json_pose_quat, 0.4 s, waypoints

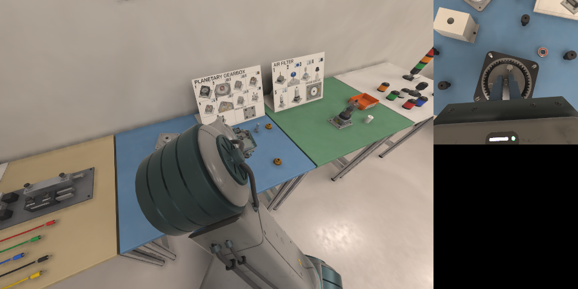R 367 356 104, 17 45 -88, 93 -36 -1, 11. Base. Head 26 50. Camera -7 184 690, 58 28 -77, 44 -90 0
{"arm": {"position": [0.367, 0.356, 0.104], "rotation": [0.144, -0.799, -0.547, -0.204], "gripper": 0.011}, "base": [0.000, 0.000, 0.000], "head": [0.452, 0.873]}

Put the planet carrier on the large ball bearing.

{"arm": {"position": [0.367, 0.355, 0.095], "rotation": [0.144, -0.799, -0.547, -0.205], "gripper": 0.000}}
